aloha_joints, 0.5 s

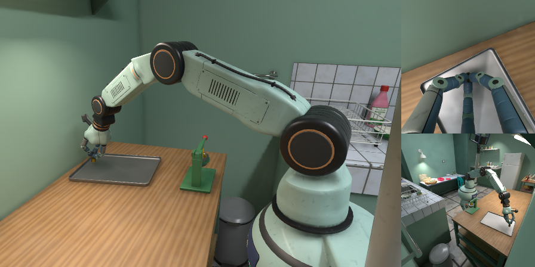R joints 23 59 59 3 27 118, 700 -311 882, 44 -20 -88, -74 -64 -22, 2, tips 0 -8 146, 8 5 146, -8 5 146. Torso joints 295. Base. Camera 137 503 1324, 15 -92 -36, -98 -17 4
[0.403, 1.029, 1.037, 0.050, 0.467, 2.054, 0.01, 0.000, -0.008, 0.146, 0.008, 0.005, 0.146, -0.008, 0.005, 0.146, 0.295, 0.000, 0.000, 0.000]

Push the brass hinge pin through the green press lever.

[0.354, 0.952, 1.027, -0.085, 0.982, 2.043, 0.00, 0.000, -0.003, 0.144, 0.001, 0.001, 0.142, -0.002, 0.001, 0.143, 0.295, 0.000, 0.000, 0.000]
